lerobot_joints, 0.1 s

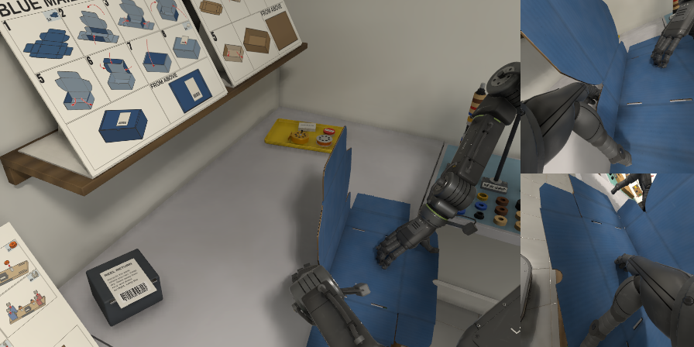R joints 64 45 -122 112 13 -34 61, 355 -112 766, -5 -7 -100, 63 77 -9, 81, tips 13 -31 89, 18 110 90, 3 111 90, -11 111 88, -26 105 70. L joints 32 50 -63 94 82 -31 -17, 459 146 811, -11 -28 -95, -72 68 -12, 81, tips 13 17 100, 17 -94 102, 4 -95 102, -10 -96 99, -24 -94 81. Torso joints 785. Base. Camera 214 721 1507, 48 -69 -54, -82 -57 0
{"right_j1.pos": 64.5, "right_j2.pos": 45.2, "right_j3.pos": -121.6, "right_j4.pos": 112.3, "right_j5.pos": 12.8, "right_j6.pos": -33.8, "right_j7.pos": 60.7, "right_grip.pos": 100, "right_thumb_x.pos": 13.1, "right_thumb_y.pos": -30.8, "right_thumb_z.pos": 88.9, "right_index_x.pos": 17.8, "right_index_y.pos": 110.1, "right_index_z.pos": 89.6, "right_middle_x.pos": 3.0, "right_middle_y.pos": 110.8, "right_middle_z.pos": 90.5, "right_ring_x.pos": -10.6, "right_ring_y.pos": 111.0, "right_ring_z.pos": 87.8, "right_little_x.pos": -25.7, "right_little_y.pos": 104.8, "right_little_z.pos": 70.4, "left_j1.pos": 32.1, "left_j2.pos": 50.5, "left_j3.pos": -63.4, "left_j4.pos": 94.5, "left_j5.pos": 82.3, "left_j6.pos": -31.2, "left_j7.pos": -16.8, "left_grip.pos": 100, "left_thumb_x.pos": 12.5, "left_thumb_y.pos": 16.5, "left_thumb_z.pos": 100.1, "left_index_x.pos": 17.4, "left_index_y.pos": -93.5, "left_index_z.pos": 101.6, "left_middle_x.pos": 3.9, "left_middle_y.pos": -95.1, "left_middle_z.pos": 102.1, "left_ring_x.pos": -10.3, "left_ring_y.pos": -96.2, "left_ring_z.pos": 98.8, "left_little_x.pos": -24.0, "left_little_y.pos": -93.6, "left_little_z.pos": 81.2, "t1.pos": 784.8, "forward.pos": 0.0, "left.pos": 0.0, "turn_left.pos": 0.0}

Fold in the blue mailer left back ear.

{"right_j1.pos": 65.5, "right_j2.pos": 43.4, "right_j3.pos": -123.2, "right_j4.pos": 110.8, "right_j5.pos": 16.5, "right_j6.pos": -34.5, "right_j7.pos": 60.0, "right_grip.pos": 100, "right_thumb_x.pos": 12.7, "right_thumb_y.pos": -31.3, "right_thumb_z.pos": 89.3, "right_index_x.pos": 17.8, "right_index_y.pos": 109.9, "right_index_z.pos": 90.0, "right_middle_x.pos": 1.4, "right_middle_y.pos": 91.2, "right_middle_z.pos": 99.5, "right_ring_x.pos": -10.6, "right_ring_y.pos": 110.0, "right_ring_z.pos": 88.2, "right_little_x.pos": -25.7, "right_little_y.pos": 105.4, "right_little_z.pos": 69.2, "left_j1.pos": 27.7, "left_j2.pos": 52.4, "left_j3.pos": -60.6, "left_j4.pos": 100.9, "left_j5.pos": 61.4, "left_j6.pos": -28.9, "left_j7.pos": 10.7, "left_grip.pos": 100, "left_thumb_x.pos": 12.5, "left_thumb_y.pos": 21.5, "left_thumb_z.pos": 97.1, "left_index_x.pos": 17.4, "left_index_y.pos": -95.5, "left_index_z.pos": 100.6, "left_middle_x.pos": 2.9, "left_middle_y.pos": -96.1, "left_middle_z.pos": 102.1, "left_ring_x.pos": -10.3, "left_ring_y.pos": -96.0, "left_ring_z.pos": 98.9, "left_little_x.pos": -23.9, "left_little_y.pos": -93.0, "left_little_z.pos": 81.3, "t1.pos": 784.1, "forward.pos": 0.1, "left.pos": 0.1, "turn_left.pos": 0.0}
